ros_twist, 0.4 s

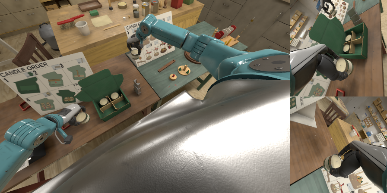R 597 -303 195, 6 -13 -99, 90 43 0, 32, tips 15 15 124, 15 77 125, 6 45 62. L 384 159 146, 10 10 -99, -72 70 0, 32, tips 15 -14 124, 15 -78 125, 6 -45 63. Base. Camera 80 -35 649, 38 -26 -89, -56 -83 0

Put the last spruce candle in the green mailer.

right_twist: {linear: {x: 0.000, y: 0.000, z: 0.000}, angular: {x: 0.00, y: 0.00, z: 0.00}}
right_gripper: {position: 0.017}
right_thumb: {thumb_x: 0.000, thumb_y: 0.000, thumb_z: 0.000}
right_index: {index_x: 0.000, index_y: 0.000, index_z: 0.000}
right_middle: {middle_x: 0.000, middle_y: 0.000, middle_z: 0.000}
left_twist: {linear: {x: 0.010, y: -0.146, z: 0.052}, angular: {x: 0.00, y: 0.00, z: -0.21}}
left_gripper: {position: 0.017}
left_thumb: {thumb_x: 0.000, thumb_y: 0.000, thumb_z: 0.000}
left_index: {index_x: 0.000, index_y: 0.000, index_z: 0.000}
left_middle: {middle_x: 0.000, middle_y: 0.000, middle_z: 0.000}
cmd_vel: {linear: {x: -0.001, y: 0.000}, angular: {z: 0.000}}
